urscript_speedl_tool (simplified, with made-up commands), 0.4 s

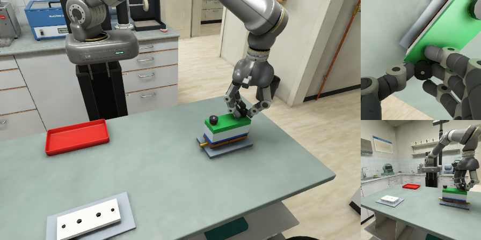R 217 413 610, 0 100 0, -86 0 51, 21, tips 0 -20 174, 30 14 175, 0 24 178, -30 15 175. Base. Camera 545, 1 60 80, 100 -2 0

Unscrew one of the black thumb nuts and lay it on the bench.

speedl(in_tool([-0.002, 0.002, -0.001, 0.00, -0.01, -1.86]), a=5)
rq_move(244)
set_thumb([0.000, -0.016, 0.007])
set_index([0.000, 0.007, 0.003])
set_middle([0.000, 0.010, 0.004])
set_ring([0.000, 0.010, 0.003])
set_base([0.000, 0.000, 0.000])
